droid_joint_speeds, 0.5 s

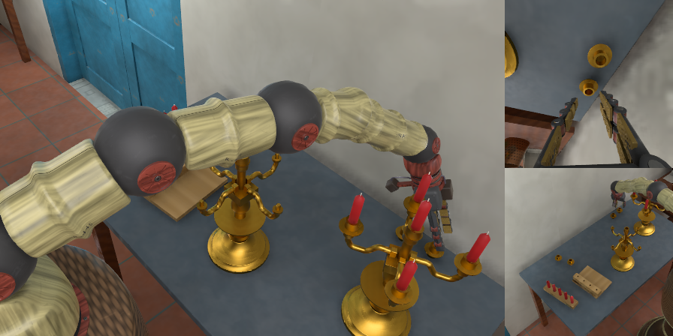R joints 9 71 15 38 -32 43 73, 890 -228 819, 22 -39 -89, 87 49 -1, 47. Torso joints 294. Base. Camera 64 -450 1700, 48 53 -70, 77 -64 4

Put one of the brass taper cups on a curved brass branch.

[0.01, 0.06, 0.00, -0.03, 0.00, -0.03, 0.01, 0.64, 0.000, 0.000, 0.000, 0.000]
